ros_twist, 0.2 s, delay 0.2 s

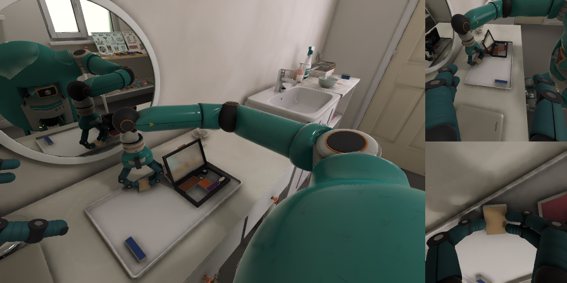R 577 -92 792, -4 -4 -100, -52 -85 6, 29, tips 0 -24 129, 12 22 130, -12 22 130. L 429 169 1055, 7 -84 -54, -100 -3 -8, 126, tips 0 75 145, 12 -74 147, -12 -74 147. Base. Camera 125 177 1266, 49 -70 -52, -80 -59 4

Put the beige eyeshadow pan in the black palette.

right_twist: {linear: {x: -0.001, y: 0.000, z: 0.044}, angular: {x: 0.00, y: 0.00, z: 0.00}}
right_gripper: {position: 0.014}
right_thumb: {thumb_x: 0.000, thumb_y: 0.005, thumb_z: -0.004}
right_index: {index_x: 0.000, index_y: -0.005, index_z: 0.001}
right_middle: {middle_x: 0.000, middle_y: -0.006, middle_z: -0.004}
left_twist: {linear: {x: 0.000, y: 0.000, z: 0.000}, angular: {x: 0.00, y: 0.00, z: 0.00}}
left_gripper: {position: 0.126}
left_thumb: {thumb_x: 0.000, thumb_y: 0.000, thumb_z: 0.000}
left_index: {index_x: 0.000, index_y: 0.000, index_z: 0.000}
left_middle: {middle_x: 0.000, middle_y: 0.000, middle_z: 0.000}
cmd_vel: {linear: {x: 0.000, y: 0.000}, angular: {z: 0.00}}
